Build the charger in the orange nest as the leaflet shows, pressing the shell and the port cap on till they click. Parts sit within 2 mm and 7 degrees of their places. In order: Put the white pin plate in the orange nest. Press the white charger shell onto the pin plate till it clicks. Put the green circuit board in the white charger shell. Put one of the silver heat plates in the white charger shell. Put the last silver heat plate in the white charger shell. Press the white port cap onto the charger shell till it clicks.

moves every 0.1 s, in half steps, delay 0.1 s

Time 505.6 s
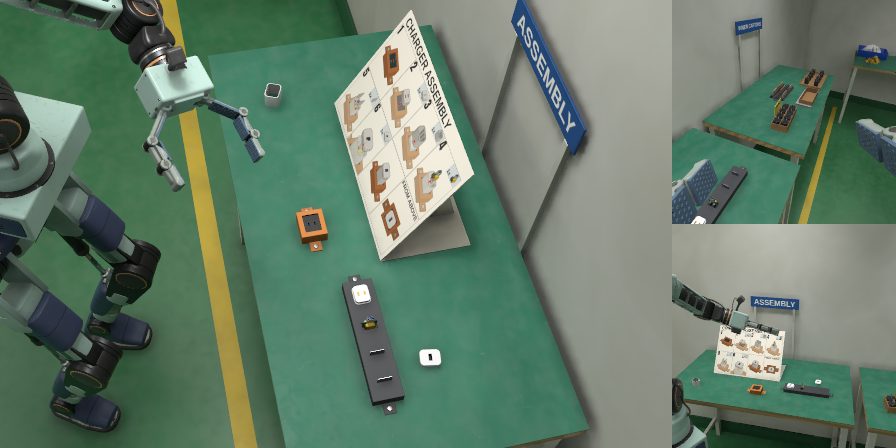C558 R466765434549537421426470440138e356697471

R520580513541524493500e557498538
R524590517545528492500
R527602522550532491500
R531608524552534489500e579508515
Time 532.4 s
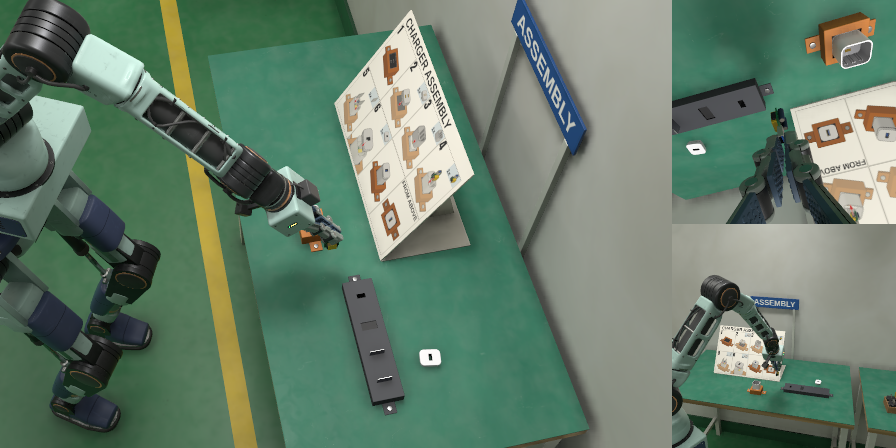C558 R508834453551585512477501597004e410714453

hold
hold
hold
B500500501
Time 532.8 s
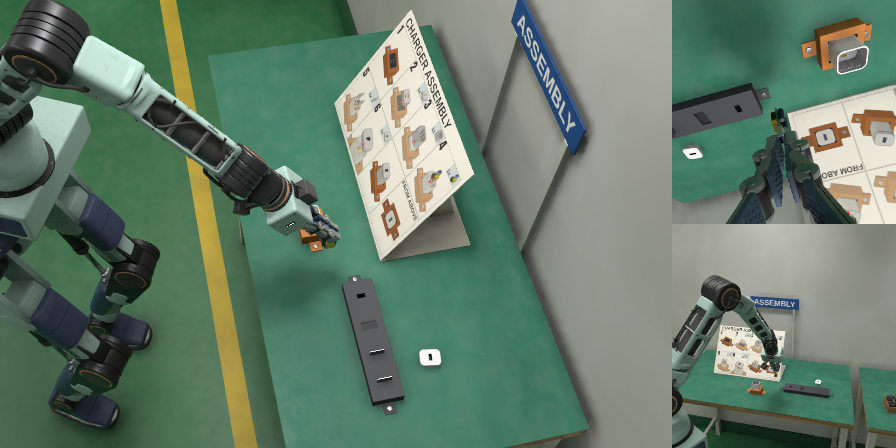C558 R508836454551585512477500597004e410714452

R500500500 B501499508
B504498522
B507498538
B509497552
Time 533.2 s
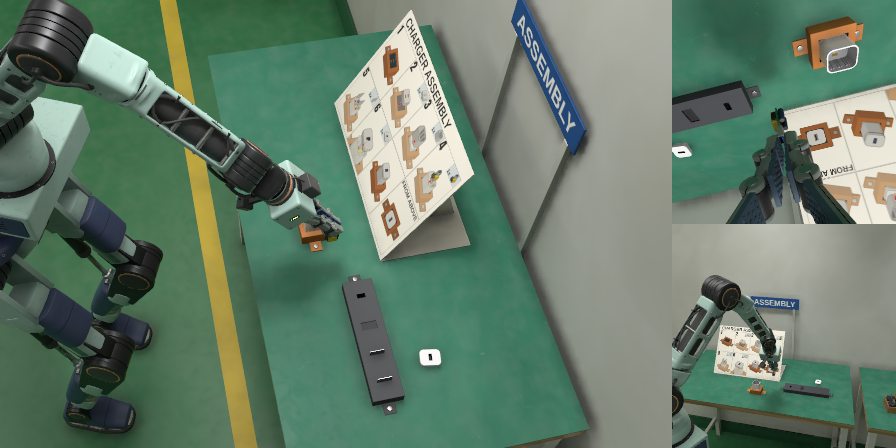C558 R509836459551585515472500596004e411714453

B511496561
B512495567
B513495571
B512496570
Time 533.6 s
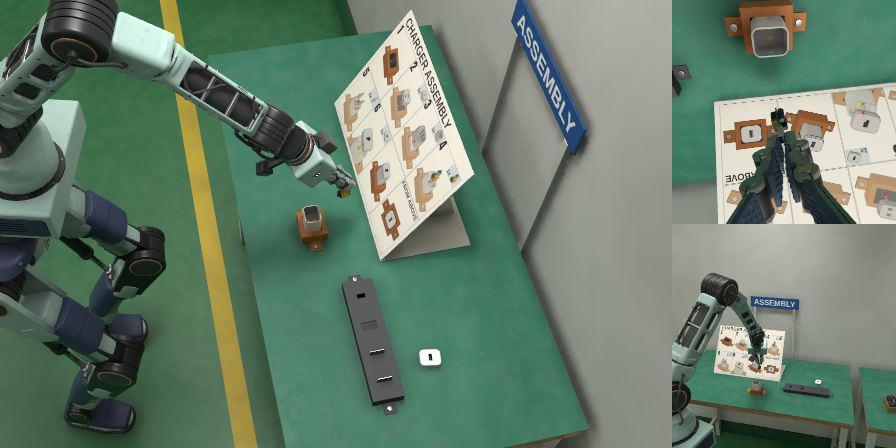C558 R515836486547585524455500589004e420714461

B511496565
B510497557
B508497546
B506498532
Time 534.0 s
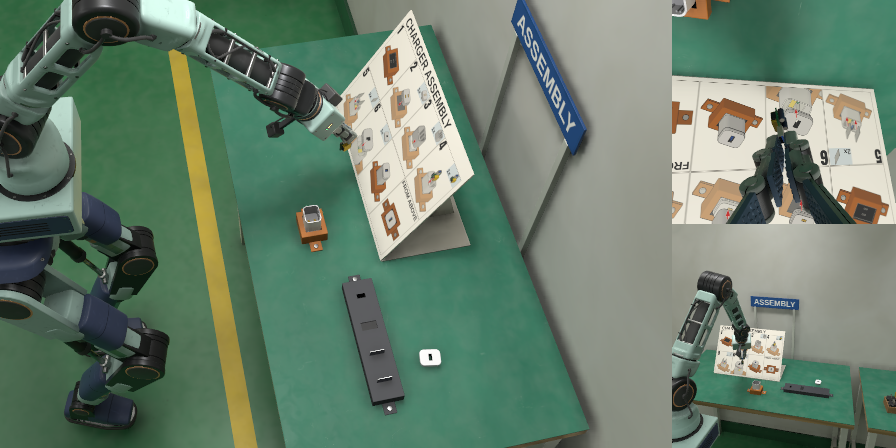C558 R516836514542585532439500579004e427714472

B503499517
hold
hold
hold
